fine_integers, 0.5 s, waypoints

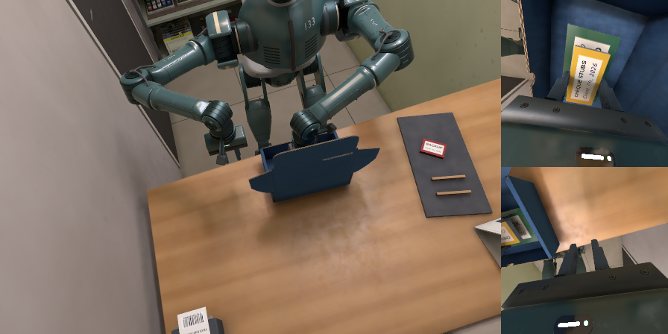R 431 -259 122, 0 0 -100, 3 -100 0, 26. L 468 -44 54, -1 0 -100, 100 2 -1, 52. Base. Camera 960 -185 971, -49 -3 -87, 18 98 -13
43061,-25862,12176,-31412,-488,46,2635,46768,-4402,5355,-21941,-22377,11,5214,0,0,0

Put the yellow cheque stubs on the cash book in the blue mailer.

43030,-25894,12178,-31405,-484,45,2635,46888,-4423,3660,-21958,-22402,-31,4733,-1,2,-2
